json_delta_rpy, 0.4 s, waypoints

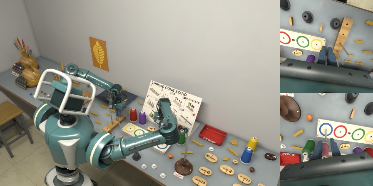R 493 -278 169, 1 1 -100, -38 93 0, 25. L 432 39 177, 0 1 -100, 1 100 1, 7. Base. Camera -440 -798 1204, 65 49 -58, 59 -81 -2

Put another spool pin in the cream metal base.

{"right": {"position": {"x": 12.7, "y": 9.3, "z": 17.4}, "rotation": {"roll": -0.5, "pitch": 0.5, "yaw": -1.7}}, "left": {"position": {"x": 50.5, "y": -104.6, "z": -13.5}, "rotation": {"roll": -0.2, "pitch": -0.2, "yaw": -0.1}, "grip": 0.00}}
